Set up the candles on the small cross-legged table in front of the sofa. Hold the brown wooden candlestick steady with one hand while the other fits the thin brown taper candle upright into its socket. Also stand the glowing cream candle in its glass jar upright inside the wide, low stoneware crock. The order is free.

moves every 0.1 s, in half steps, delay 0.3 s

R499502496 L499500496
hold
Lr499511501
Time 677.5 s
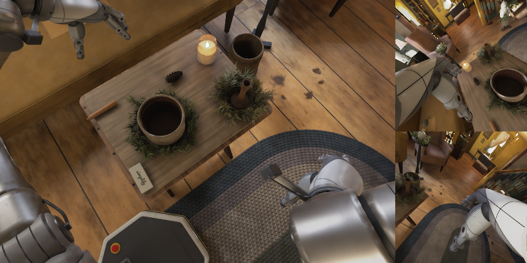C572 R555614262500600500580500560104t509490633i525612635m507613635r489613631e584577175 L441617344500600500420500440104t509510633i525388635m507387635r489387631e363628300

R500500498 Lr499545493
Li501500500r500563468
Lr501555444
Lr502526449
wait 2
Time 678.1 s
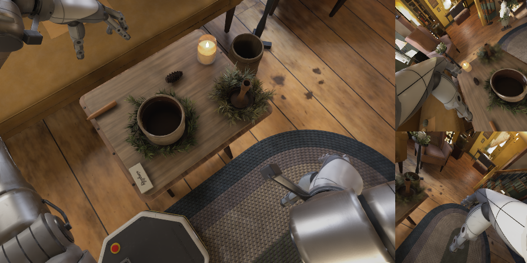C572 R555614262500600500580500560104t509490633i525612635m507613635r489613631e584577175 L441617344500600500420500440104t509510633i525388635m507387635r487443613e363628300

Lr500499498
hold
Rr500489501
Rr499455493
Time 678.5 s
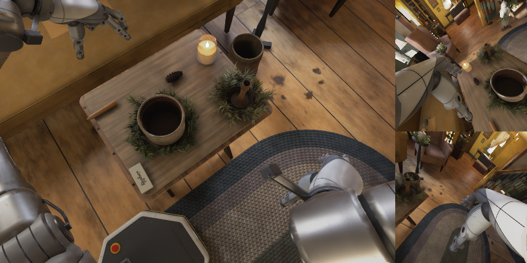C572 R555614262500600500580500560104t509490633i525612635m507613635r489613631e584577175 L441617344500600500420500440104t509510633i526388635m507387635r489457572e363628300

Ri501500500r499437468
Rr500446443
Rr501475449
Rr501495472
Rr501500492
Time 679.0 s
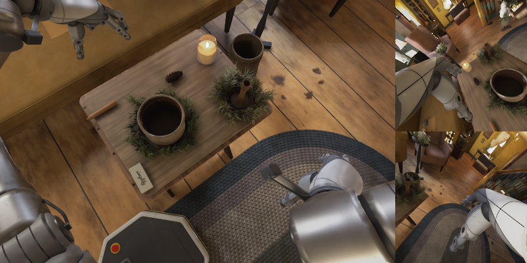C572 R555614262500600500580500560104t509490633i525612635m507613635r488557613e584577175 L441617344500600500420500440104t509510633i526388635m507387635r489456572e363628300

Rt500502501i500499500r501500498 Lt500498501i500501500
R500504502502502502500t501506501i500496501m500496500 L493506495500504500500t501494501i500504501m500504500
R500510512506504501500t501509501i500493501m500493500r500500499 L480512492500510500500t501491501i500508501m500507500
R499516527511506502500t502510500i500491500m500490500 L467522486500518500500t502490500i500510500m500510500
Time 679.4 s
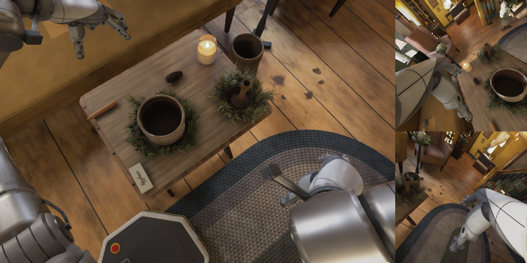C572 R555614262500600500580500560104t509490633i526612635m507613635r489543572e584577175 L441617344500600500420500440104t509510633i526388635m507387635r489456572e363628300

R497522537513508504500t501507500i500489500m500489500 L456534482500524500500t501493500i500511500m500511500e486536478
R498526545515510505500i500491499m500489500 L454540480500530500500i500509500m500511500e474524468
R499530551520512506500t500502499i500491500m500489500 L454544480500534500500t500498499i500509500m500511500e469518463
R498534555522514506500t501505500i500491500m500494500 L456544482500536500500t501495500i500510500m500511500e469506465
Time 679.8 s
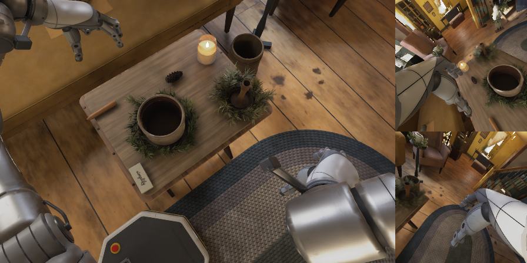C572 R555617268498600506583498556083t511502635i526601636m506602635r489543571e583579178 L434622342500600500413500451083t511498635i526400636m506398635r489456572e361635297

R499534559522514506500t501509500i500495500m500495500 L460546483500536502500t501491500i500510500m500511500e476506472
R497536562522514508500t500502500i500501500m500499500 L464548484498536502500t502490500i500505500m500505500e484508479
R496538564524514508500t500510500i500495500m500492499r500500499 L469546488498536500500t502490500i500504500m500505500e484498481
R495540562523514506500t500500499i500498500m500498500r500500501 L471546487500536500500t501496500i500501500m500501500e484496481
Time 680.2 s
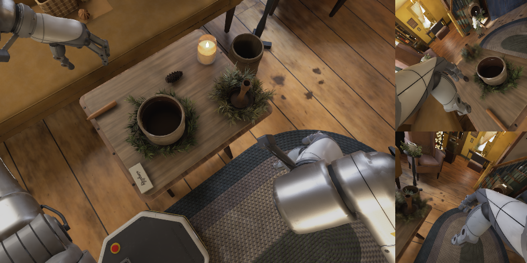C572 R554624281494598521588495547068t511506634i526590636m506592635r489543571e582586185 L425632338500600501403500475066t511493634i526412636m506412635r489456572e354640288

R495540560524514508500t500503500r500500501 L471546487500536500500t500491499i499508499m500507499r500500498e487496484
R493540560524514508500t500505500i500498500m500499500r500500501 L473546489500536500500t500501500i500502500m500501500r500500499e488486488
R493542560524514508500t500502500i500501500m501500500 L478546490500536500500t500498500i500501500m500501500e486476490
R491544559524512508500t500501500 L480546492500536502500t500499500e487470494
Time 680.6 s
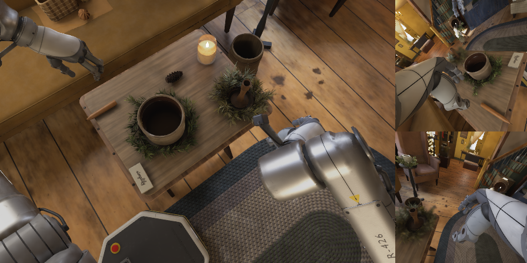C572 R554631294492594534592494538060t512511634i526588636m506588635r489543571e580592191 L419641336500600501400500499054t513485634i526415636m506416635r489456572e351641284

R491544559524510508500m500501500 L480546492500536502500e489468498
R489544559524510508500 L482546489500536500500e489466498
R486544558524510508500 L482546489500536500500e497474505
R484546556524510508500 L480546492500536500500e502480510
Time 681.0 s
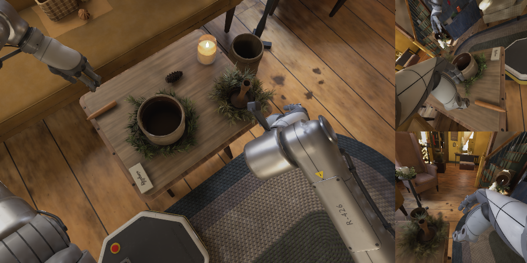C572 R552641311490585552596495528059t512513634i526589636m507588635r489543572e574603201 L414652335500600500405500530048t513482634i525417636m506417635r489456571e347637279

R484546556524510508500e464524535 L482546491500536500500e500474508
R482548556524508508500e460514536 L482548491500536500500e502478510
R482548554520506506500e456508539 L482548491500536502500e504480511
R485550550515504505500e454512537 L482560491500534502500e502474510
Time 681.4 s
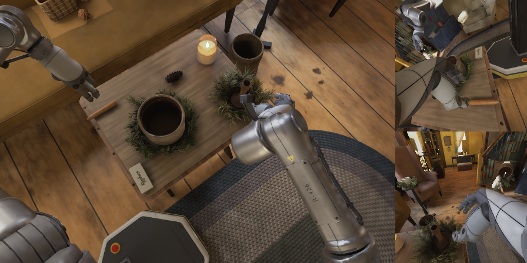C572 R549649323489576564598497521059t512513634i526589636m507588635r489543572e570610206 L410661333501600500415500552048t513481634i525417636m506417635r489456571e346634279

R489550547513504504500e454516535 L482574491500534500500e504482511
R489548541509504504500e453508533 L487582494500528500500
R492542534e453508531 L491584496500516502500
R495534525e462510524 L495572497502506502500
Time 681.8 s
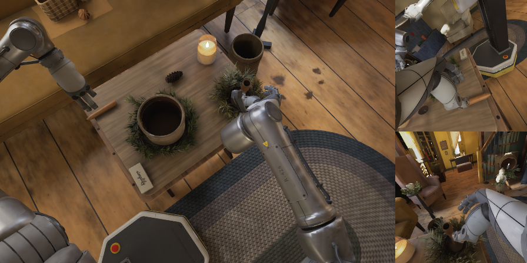C572 R545659335488567573599499517059t512513634i526589636m507588635r489543572e561614214 L406674332500600500432500573048t513481634i525417636m506417635r489456571e346630280

R495526517e465502521 L499552496502502500500
R498516509502500500500 L501528496
R500504502 L500510498
R500502498
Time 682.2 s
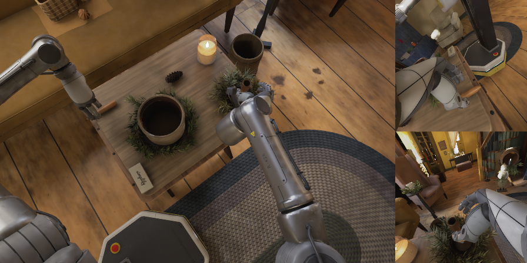C572 R544669343488565575599500515059t512513634i526589636m507588635r489543572e550618221 L405691331500600500441500580048t513481634i525417636m506417635r489456571e348635281

hold
hold
hold
hold
R499500496 L499500496
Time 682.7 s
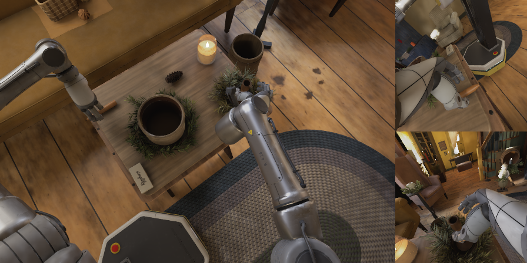C572 R544669344488564576599500515059t512513634i526589636m507588635r489543572e549618221 L405693331500600500441500580048t513481634i525417636m506417635r489456571e348635281

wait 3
R498502498 L502504498
R498504502 L500508498
R497506507 L500510498
R497506507 L500510498
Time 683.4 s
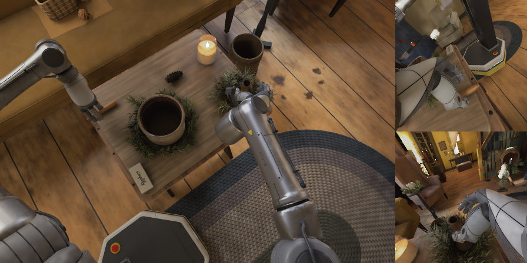C572 R544669344488564576599500515059t512513634i526589636m507588635r489543572e550618221 L405692331500600500441500580048t513481634i525417636m506417635r489456571e348635281

R497506505 L498508498
R499506504 L498508500
R497506507 L500510500
R497506507 L500510498
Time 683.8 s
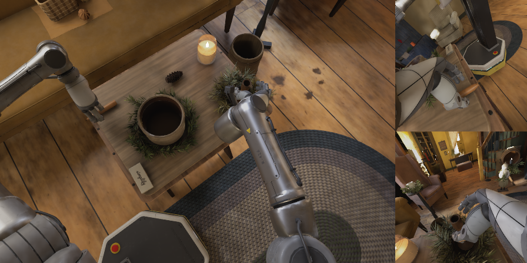C572 R543670345488564576599500515059t512513634i526589636m507588635r489543572e547619222 L405694331500600500441500580048t513481634i525417636m506417635r489456571e348636281

R499506504 L500510498
L500510498
L500510498
L500510498
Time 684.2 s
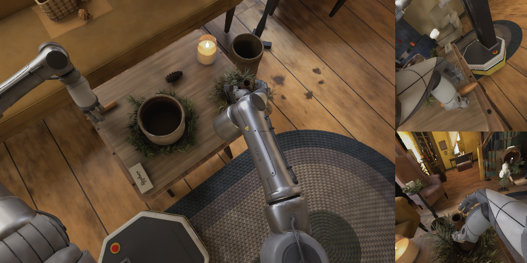C572 R543672347488564576599500515059t512513634i526589636m507588635r489543572e545620224 L405696331500600500441500580048t513481634i525417636m506417635r489456571e348637281

L500510498
L500510498
L500508498
L500500498
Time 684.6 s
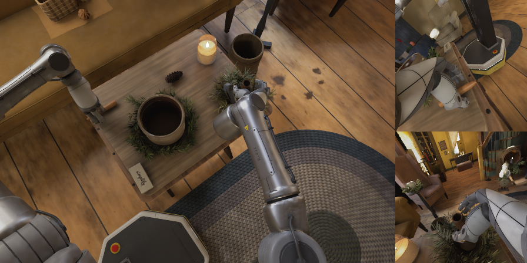C572 R543672348488564576599500515059t512513634i526589636m507588635r489543572e544620224 L405698331500600500441500580048t513481634i525417636m506417635r489456571e348638281

hold
hold
hold
hold
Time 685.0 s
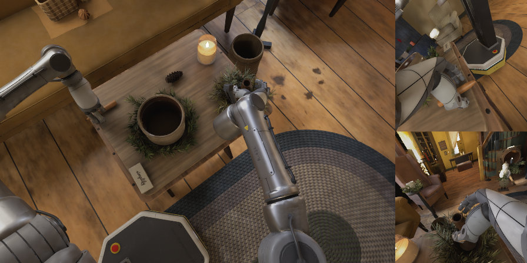C572 R543672348488564576599500515059t512513634i526589636m507588635r489543572e544620224 L405699332500600500441500580048t513481634i526417636m506417635r489456571e349639281

hold
Rt500501500i500499500 Li500501500
Rt501504500i500496500m500496500 Lt501496500i500505500m500504500
Rt501505500i500495500m500495500 Lt501495500i500506500m500505500
Rt501505500i500495500 Li500506500
Rt501504500i500495500m500495500 Lt501496500i500506500m500505500
Rt501504500i500495500m500495500 Li500506500m500505500
Rt501504500i500494500m500495500 Lt500497500i500506500m500505500
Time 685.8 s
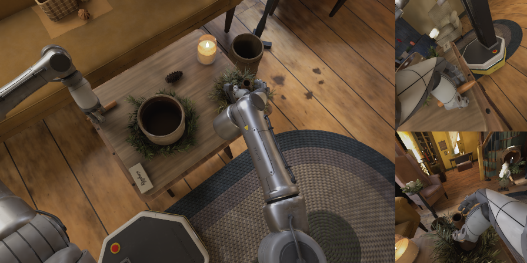C572 R543672348488564576599500515052t513517634i526585636m507585635r489543572e544620224 L405699331500600500441500580040t514478634i526422636m506421635r489456571e349639281

Rt501504500i500494500m500495500 Lt500497500i500506500m500505500
Rt501504500i500494500m500495500 Lt501497500i500506499m500505500
Rt501504500i500494500m500495500 Lt501497500i500506499m500505500
Rt501504500i500494500m500495500 Lt501496500i500506500m500505500
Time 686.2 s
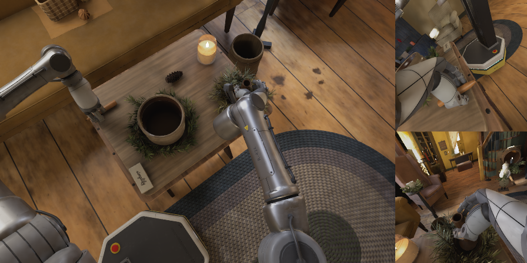C572 R543672348488564576599500515042t514521634i526579636m507579635r489543572e544620224 L405699331500600500441500580031t514475634i526428636m506426635r489456571e349639281

Rt501504500i500494500m500495500 Lm500505500
Rt501504500i500494500m500495500 Lt501496500i500504500m500505500
Rt501504500i500499500m500495500 Lt501496500i500506500m500505500
Rt500501500i500498499m500499500 Lt500501500i500501500m500505500
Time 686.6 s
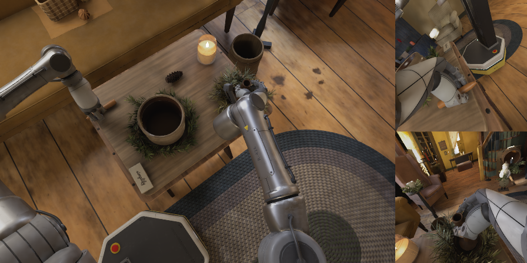C572 R543672348488564576599500515031t514526634i526572636m507573635r489543572e544620224 L405699332500600500441500580021t515471634i526435635m506433635r489456571e349639281

Rt501511498i499493498m500496498r500500498 Lt500498499i499502499m500501499
Rt502519494i498488496m500492496r500500497 Lt501488497i498505498m500504498r500500499
Rt502525492i498487496m500489495r500500497 Lt502477494i498509497m500507496r500500497
Rt502523493i498487496r500500497 Lt503474492i498512496m500510495
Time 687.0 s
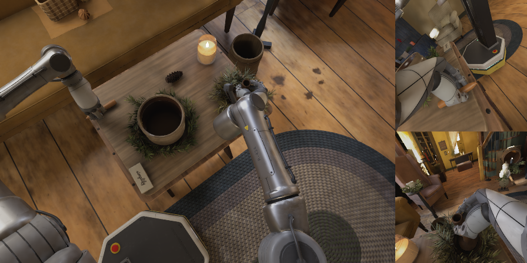C572 R543672348488564576599500515026t515528634i526569636m507570636r489543572e544620224 L405699331500600500441500580016t515470634i526438636m506438636r489456571e349639281

Rt502524493i498486496r500500497 Lt502476492i498512495r500500497
Rt502523493r500500497 Lt502476492i498514495m499512495r500500497
Rt502524493m499490497r500500497 Lt502476492r500500497
Rt502524492r500501497 Lt502476492i497513495r500499497
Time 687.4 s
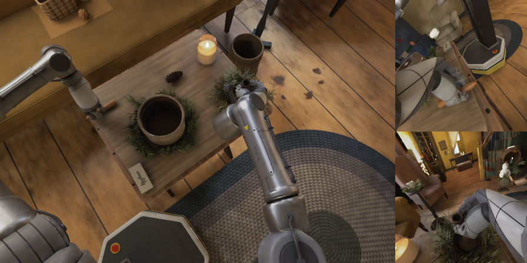C572 R543672348488564576599500515022t515530634i526568636m507569634r489543568e544620224 L405699332500600500441500580013t516467634i525438636m507438635r489456568e349639281

Rt502524492r500501497 Lt502475491r500499497
Rt502524492i497485495r500501497 L499490496t502475491r500499497
Rt502524492r500501497 L500474498500498500500t502475491r500499497
Rt502524493 L506450499498496500500t502475492
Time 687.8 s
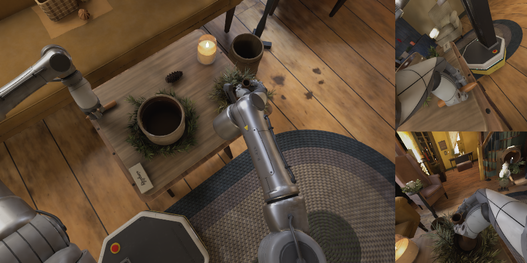C572 R543672348488564576599500515022t515530634i527568636m507568635r489544564e544620224 L405699331500600500441500580013t516468634i526439636m507438635r489456564e349639281

Rt502524493r500501499 L516428501496494499500t502476492r500499498
Rt502524492r500501499 L540428507491486498500t502476492r500499499
Rt502524492m500491497 L563444510485478497500t502475492
Rt502524492 L578456514481472495500t502475492e531474547
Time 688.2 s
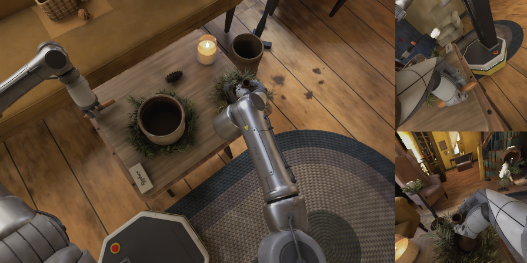C572 R543672348488564576599500515022t515530634i526568636m506568635r489545561e544620224 L405693331500600499439500579013t516467634i525439636m507438636r489455561e348636281

Rt502524492 L582464515479470496500t502475492
Rt502524492 L584468515479470496500t502475491
Rt502524492 L584468515478470494500t502475491
Rt502524492 L586468512477472494500t502475491
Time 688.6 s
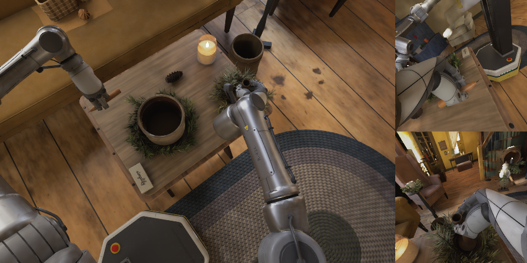C572 R543672348488564576599500515022t515530634i526568636m507568635r489546560e544620224 L417680334503599490428509569013t516468634i525439636m507438635r489454560e352631288

Rt502524492 L588468514477472496500t502475491e540484541
Rt502524492 L590468513475472497500t502476491m499512494e542482541
Rt502524492 L590468513475474497500t502476492
Rt502524492 L590468513473474497500t502476492
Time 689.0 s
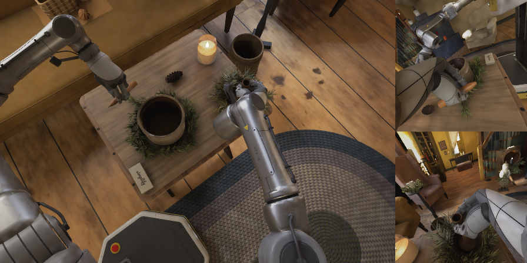C572 R543672348488564576599500515022t515530634i526568636m507568635r489546560e544620224 L436673336508596474416521550013t516467634i525439636m507438636r489454560e360629297

Rt502524492 L592468513473474499500t502476492
Rt502524492 L594470513473476499500t502475491
Rt502524492 L596470512471478499500t502475491
Rt502524492 L596470512470478502500t502476491
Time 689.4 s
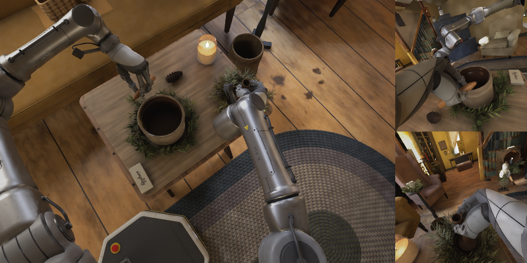C572 R543672348488564576599500515022t515530634i526568636m507568635r489546560e544620224 L456665339515589457408529528013t516468634i525439636m507438635r489454560e370627305

Rt502524492 L596472512470478502500t502476492e563512533
Rt502524492 L598472510470480502500t502476492
Rt502524492 L600470510470480502500t502476492
Rt502524492 L600472510470480504500t502476492i498512495
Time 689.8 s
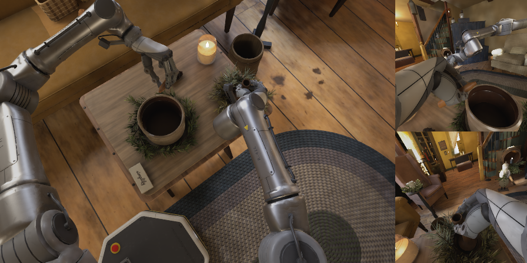C572 R543672348488564576599500515022t515530634i526568636m507568635r489546560e544620224 L477658342522578442405531506013t516467634i525439636m507438635r489454560e382631313

Rt502524492 L597474508471482506500t502476492
Rt502524492 L599474508469482506500t502475491
Rt502524492m499492497 L599474508468482504500t502475491
Rt502524492 L599474506469484506500t502476491e578504516
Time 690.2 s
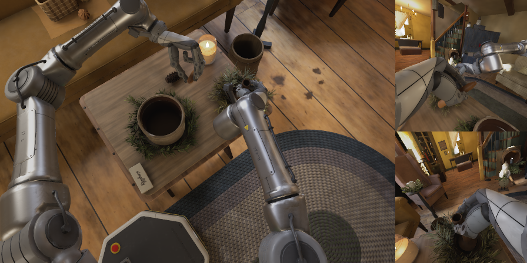C572 R543672348488564576599500515022t515530634i526568636m507568635r489546560e544620224 L498651344529563428405527486013t516468634i525439636m507438635r489454560e397635319

Rt502524492 L599474506469484506500t502476492e580496515
Rt502524492 L599476506469484508500t501476492e580494511
Rt502524492m500492497 L599478506469484508500t501476492e583496509
Rt502524492 L584494502472486505500t501476492e570502503
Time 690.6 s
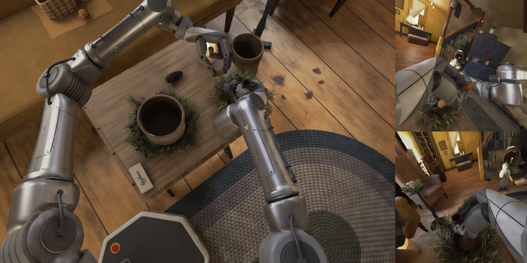C572 R543672348488564576599500515022t515530634i526568636m506568635r489546560e544620224 L520644346535546418406517470013t516467634i526439636m507438635r489454560e413637323

Rt502524492 L561520501480488504500t501476492
Rt501524492 L535534500491492504500t501476492
Rt501524492 L514534497t501476492
Rt501524492 L503524495500498500500t501475492
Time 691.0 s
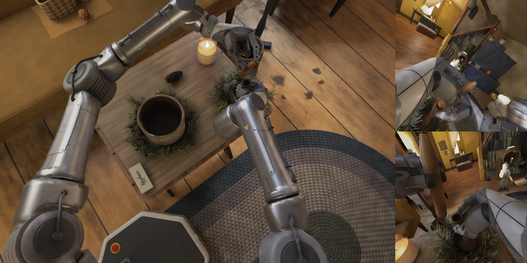C572 R543672348488564576599500515022t515530634i526568636m506568635r489546560e544620224 L540640347541528413409503459013t516468634i526439636m507438635r489454560e429637325

Rt501524492 Lt501475492
Rt501524492 Lt501475492
Rt501524492 Lt501475492
Rt501524492 Lt501475492
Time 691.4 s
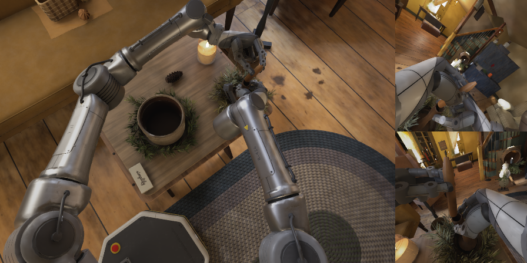C572 R543672348488564576599500515022t515530634i526568636m506568635r489546560e544620224 L545646348543525413410500455013t516468634i526439636m507438635r489454560e433640324

Rt501524492 L499504496500500502500t501475491
Rt501524492 L499506492501500504500t501475491
Rt501524492 L499508492501498504500t501475491
Rt501524492 L499508494t501476492
Rt501524492 L499506496t501476492
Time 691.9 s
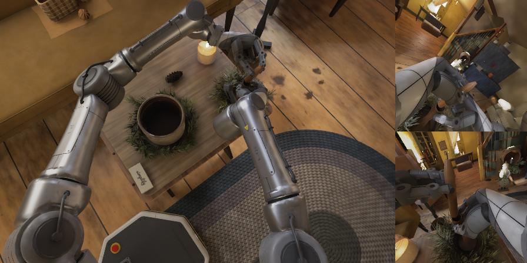C572 R543672348488564576599500515022t515530634i526568636m506568635r489546560e544620224 L545646348543525413411500455013t516468634i526439636m507438635r489454560e433640324

Rt501524492 Lt501476492
Rt501524492 L501502496t501476492
Rt501524492 L501502494t501476491
Rt501524492 L500502492t501476491
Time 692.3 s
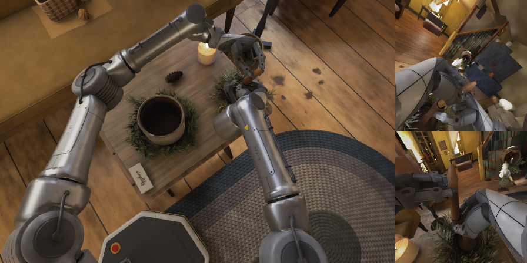C572 R543672348488564576599500515022t515530634i526568636m506568635r489546560e544620224 L545648347544526414411498454013t516468634i526439636m507438635r489454560e431641324

Rt501524492 L501502494498500500500t501476492
Rt501524492 L500504498495502497500t501476492
Rt501524492 L496504503491502496500t501476492
Rt501524492 L495506505487500494500t501475492i498511496
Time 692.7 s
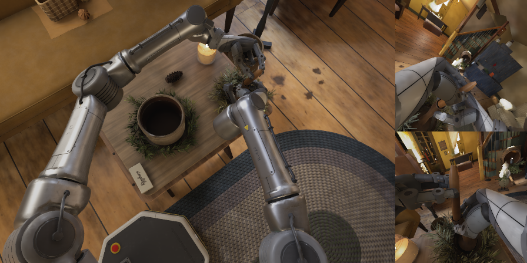C572 R543672348488564576599500515022t515530634i526568636m506568635r489546560e544620224 L545649346544526414411498454013t516468634i526439636m507438635r489454560e431641324

Rt501524492 L493508505487500494500t501475492
Rt501524492 L495508507489500494500t501475492
Rt501524492m500493498 L495508507489500494500t501476492
Rt501524492i497484494 L495508505491500494500t501476491
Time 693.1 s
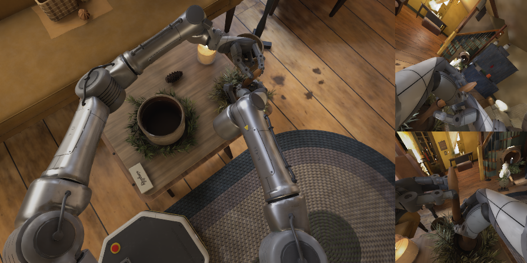C572 R543672348488564576599500515022t515530634i526568636m506568635r489546560e544620224 L544649347544517412411498455013t516468634i526439636m507438635r489454560e433644323

Rt501524492 L495508505491500496500t501476491
Rt501524492 L495508505489500496500t501476492
Rt500524492 L497508505491500496500t501476492
Rt500524492 L496510503493500495500t501476492
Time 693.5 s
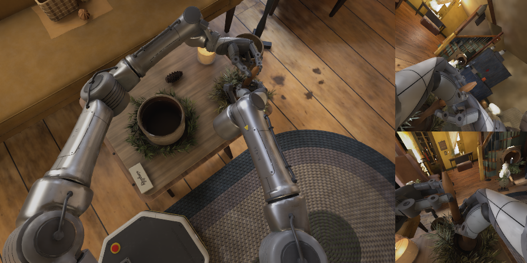C572 R543672348488564576599500515022t515530634i526568636m506568635r489546560e544620224 L544651349544510411411498455013t516467634i526439636m507438635r489454560e435647322

Rt500524492 L496510501495500497500t501476492
Rt500524492 L498510500496500499500t501476492
Rt500524492 L498510500t501476492
Rt500524492 L500510498t501476492
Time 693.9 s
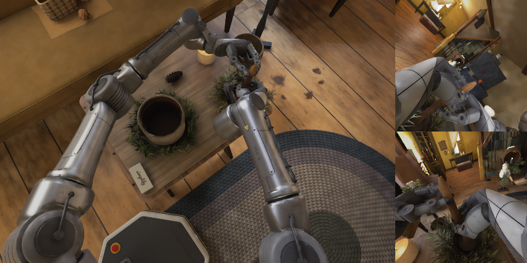C572 R543672348488564576599500515022t515530634i526568636m506568635r489546560e544620224 L543653351544501410410498456013t516467634i526439636m507438635r489454560e437649321

Rt500524492 L499508496t501476492
Rt500524492 L499508496t501476492
Rt500524492 Lt501476492
Rt500524492 Lt501476492
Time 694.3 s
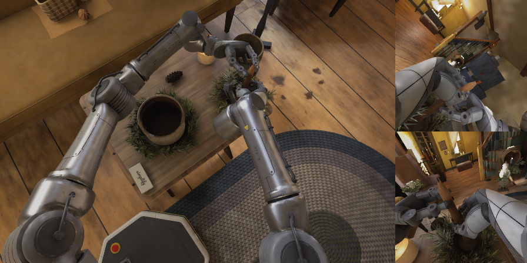C572 R543672348488564576599500515022t515530634i526568636m506568635r489546560e544620224 L542655351544500410410498456013t516468634i526439636m507438635r489454560e438650320

Rt500524492 Lt501476492
Rt500524492 Lt501476492
Rt500524492 L500500498500500500500t501476492
Rt500524492 Lt501476492
Rt500524492 Lt501476492
Rt500524492 Lt501476492
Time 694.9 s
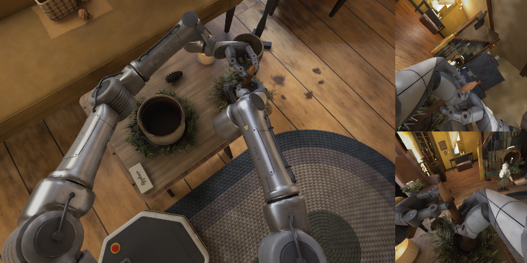C572 R543672348488564576599500515022t515530634i526568636m506568635r489546560e544620224 L542655351544499410410498456013t516467634i526439636m507438635r489454560e439650320

Rt500524492 Lt501476492
Rt500524492 L499500496t501476492
Rt500524492 Lt501476492
Rt500524492 Lt501476492
Rt500524492 Lt501476492
Rt500515496i498490497m500496499 Lt501485496i498507498m499507497
Rt500503500i500498500m500499500 L500504498t500497500i500501500m500501500
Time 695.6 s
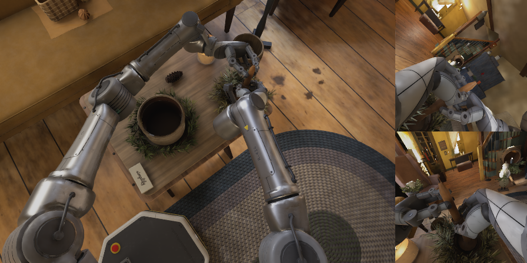C572 R543672348488564576599500515022t515530634i526568636m507568635r489546560e544620224 L542655351544499410410498456013t516468634i526439636m507438635r489454560e439650320

Rt500499500i500501500m500501500 L500508498t500501500i500499500m500499500
R499500496
Rt500500499i500501500m500501500 Lt500500499i500499499m500499499
Rt500500499i500501500m500501500 Lt500500499i500499500
Rt499497500i500504500m500505500 Lt500503500i500496500m500496500
Rt499493500i499509499m500510500r500498504 Lt499507500i500490500m500491500r500502504
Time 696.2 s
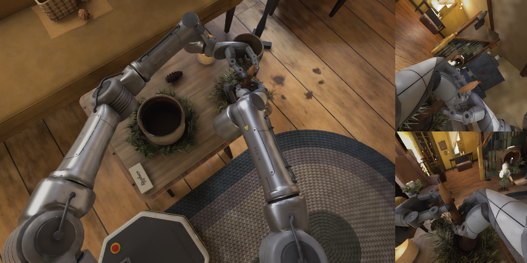C572 R543672348488564576599500515026t515527634i526570636m507569635r489546560e544620224 L543656351544499410410498456017t515470634i526437636m507436636r489454560e439651320

Rt498491500i499511499m500512500r500499506 Lt499509500i499487500m500488500r500503507
Rt498490500i500512499m500511500r500499506 Lt499509500i499487500m500488500r501503507
Rt498490500i500511500m500510500r500499506 Lt499509500i499488500m500489500r500501506
Ri500508500m500508500r500499505 Lt498510500i500489500m500489500r500500504
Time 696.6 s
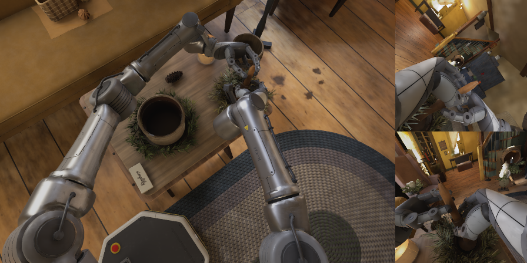C572 R543672348488564576599500515037t514523634i526576636m507576635r489545562e544620224 L543656351544499410410498456028t514474634i526431636m507430635r489455562e439651320

Rr500499504 Lt498510500i500489500m500489500r500500503
Rt500499500 Lt498511500i500489500m500489500r500500502
Rr500500501 Lt498511500i500489500m500489500
Lt498511500i500489500m500489500
